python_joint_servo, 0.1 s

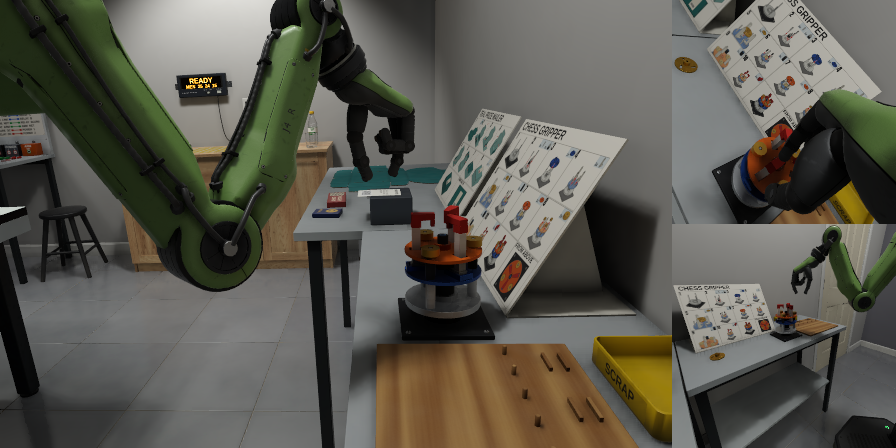R joints 20 8 131 -114 12, 481 -201 240, 1 0 -100, 98 -21 1, 15, tips 15 25 124, 15 67 125, 6 43 74, -10 40 66. Torso joints 765. Base. Camera 17 -678 352, 60 75 -27, 77 -63 -5
arm.servo_j([0.344, 0.135, 2.294, -1.998, 0.210])
arm.gripper.move(0.015)
arm.move_thumb(0.015, 0.025, 0.124)
arm.move_index(0.015, 0.067, 0.125)
arm.move_middle(0.006, 0.043, 0.074)
arm.move_ring(-0.010, 0.040, 0.066)
torso.move(0.765)
base.move(0.000, 0.000, 0.000)

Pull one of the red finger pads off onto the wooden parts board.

arm.move_thumb(0.015, 0.026, 0.124)
arm.move_index(0.014, 0.068, 0.125)
arm.move_middle(0.006, 0.043, 0.075)
arm.move_ring(-0.010, 0.040, 0.067)
base.move(-0.001, 0.000, -0.041)
